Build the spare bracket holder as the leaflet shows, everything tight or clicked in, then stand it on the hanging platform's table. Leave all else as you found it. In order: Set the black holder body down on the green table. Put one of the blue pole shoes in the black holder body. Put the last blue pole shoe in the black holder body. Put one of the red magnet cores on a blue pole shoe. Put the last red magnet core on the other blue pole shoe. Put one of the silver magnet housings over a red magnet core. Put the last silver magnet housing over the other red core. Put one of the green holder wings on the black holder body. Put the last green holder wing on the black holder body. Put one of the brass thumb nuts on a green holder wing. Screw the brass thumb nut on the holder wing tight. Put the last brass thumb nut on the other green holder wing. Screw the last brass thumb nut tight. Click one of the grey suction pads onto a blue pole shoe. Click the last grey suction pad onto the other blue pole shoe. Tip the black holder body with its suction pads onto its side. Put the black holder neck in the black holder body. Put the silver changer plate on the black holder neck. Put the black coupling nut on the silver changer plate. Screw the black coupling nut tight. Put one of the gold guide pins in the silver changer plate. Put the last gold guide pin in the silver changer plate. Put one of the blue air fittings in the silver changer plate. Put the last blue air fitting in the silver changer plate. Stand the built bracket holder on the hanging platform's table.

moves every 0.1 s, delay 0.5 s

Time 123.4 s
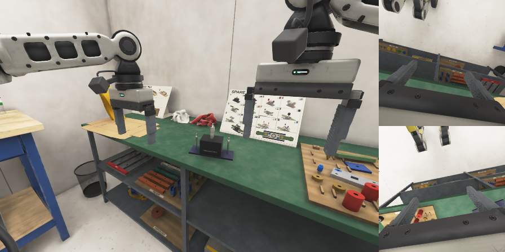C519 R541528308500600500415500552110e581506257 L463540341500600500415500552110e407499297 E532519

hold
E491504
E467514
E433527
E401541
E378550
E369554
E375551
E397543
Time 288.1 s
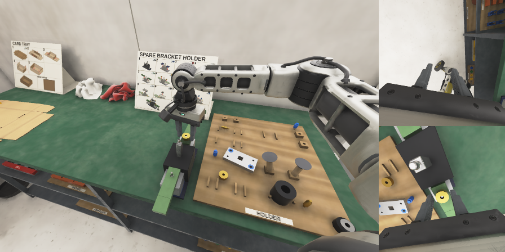C540 R497592343500600500401499512039e566533323 L375572247500600500561500579043e380541179 E480540

R500500500500450499500
R500500500500469500500 L500500500
R500500500500489500500
hold
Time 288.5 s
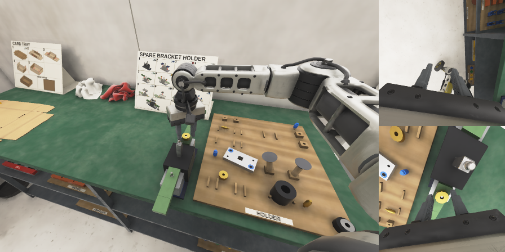C540 R497592343499600500417499444039e566534323 L375572247500600500561500579043e380541179 E480540

hold
R500500500500501500481
hold
hold
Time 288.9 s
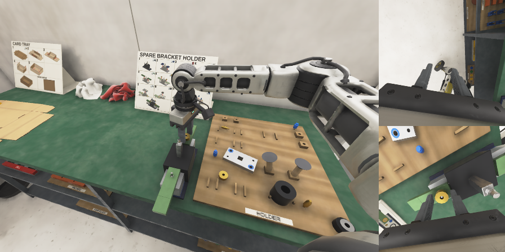C540 R497592343500600500453500412039e566533323 L375573247500600500561500579043e380541179 E480540

hold
R500500500500503500500
R500500500500522500500
R500500500500543500500
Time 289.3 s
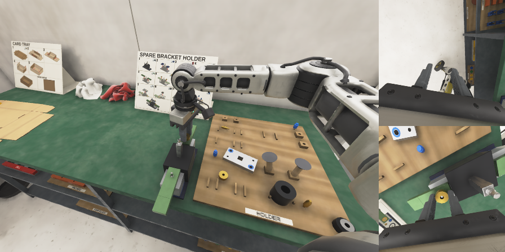C540 R497592343500600500453500412028e566533323 L375573247500600500561500579043e380541179 E480540

R500500500500552500500
R500500500500554500500
R500500500500554500500e501498500
R500500500500554500500
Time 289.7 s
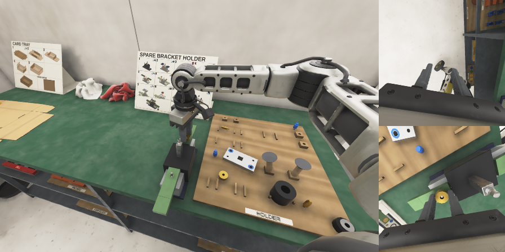C540 R497592343500600500433500425028e566533323 L375573247500600500561500579043e380541179 E480540

R500501500500554500500
R500501500500554500500
R501501500500554500500
R501501500500554500500
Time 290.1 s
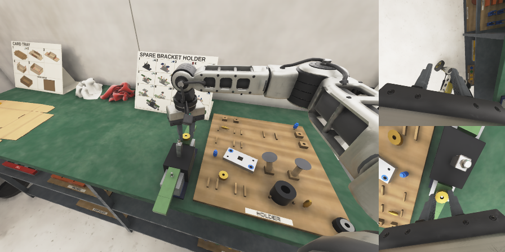C540 R496592343500600500400500498028e566533323 L375572247500600500561500579043e380541179 E480540

R501501500500554500500e501497500
R501501500500554500500
R501501500500554500500
R501501500500554499500
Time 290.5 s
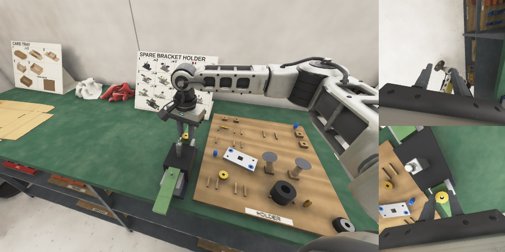C540 R496592343500600500423500564028e566533323 L375572247500600500561500579043e380541179 E480540

R501501500500554499500
R501501500500554500500
R501501499500554500500
R501501499500554500500
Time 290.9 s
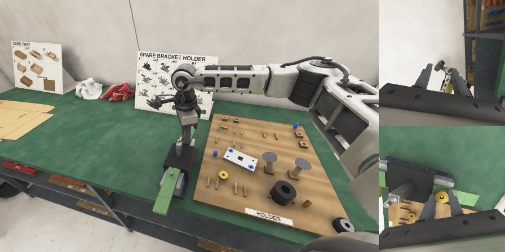C540 R496592343500600500495500600028e566533323 L375573247500600500561500579043e380541179 E480540

R501501499500554500500
R501501499499554499500e500498500
R501501499499554500500
R500501499500554500500
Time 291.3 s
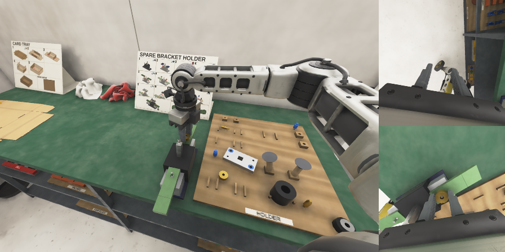C540 R496592343500600500570500572028e566534323 L375573247500600500561500579043e380541179 E480540

R500501499500554500500
R500501499499554500500
R500501499499554500500
R500501499500554500500e500498500
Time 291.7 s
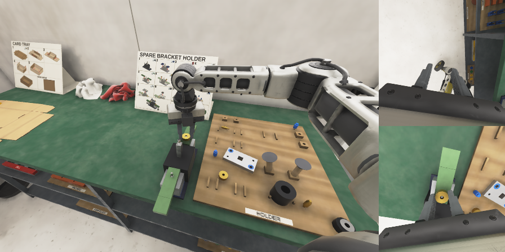C540 R497593343500600500600500497028e566534323 L375573247500600500561500579043e380541179 E480540

R500501499500554500500
R500501499499550500500
R500501499499531500500
R500501499500511500500
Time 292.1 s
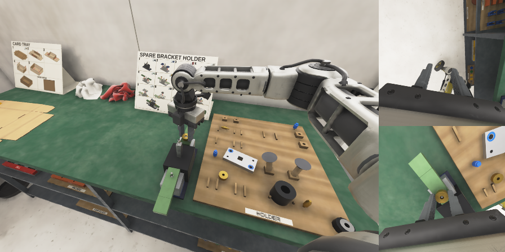C540 R497593343500600500566500425028e566534323 L375573247500600500561500579043e380541179 E480540

hold
hold
hold
hold
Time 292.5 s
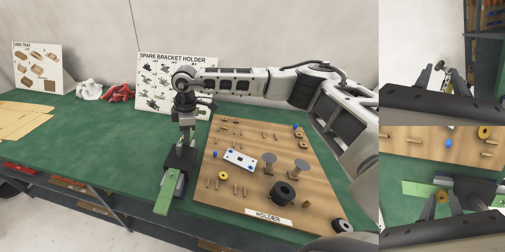C540 R497594343500600500503500400028e566535323 L375574247500600500561500579043e380541179 E480540

hold
R500500500500500500500
hold
hold
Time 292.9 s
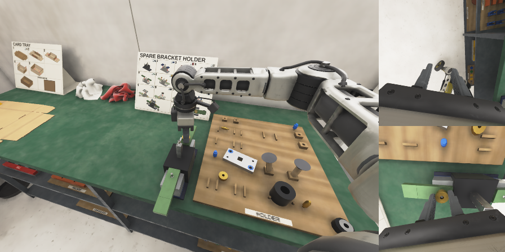C540 R497594343500600500502500400028e566535323 L375574247500600500561500579043e381541179 E480540

hold
hold
R500500500500500500515
R500500500500500500511
hold
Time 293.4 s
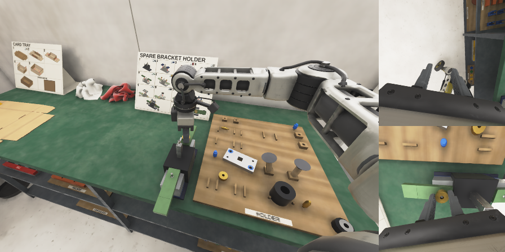C540 R497594343500600500502500400028e566535323 L375573247500600500561500579043e381541179 E480540

hold
R500500500500489500500
R500500500500467500500
R500500500500452500500
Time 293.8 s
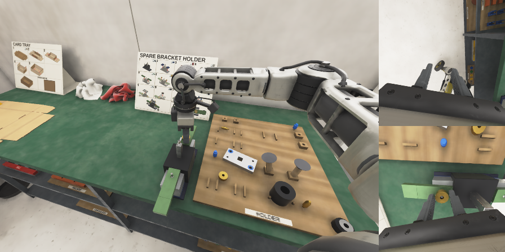C540 R497594343500600500502500400039e566535323 L375573247500600500561500579043e380541179 E480540

R500500500500447500500
R500500500500446500500
R500500500500446500500
R500500500500446500500
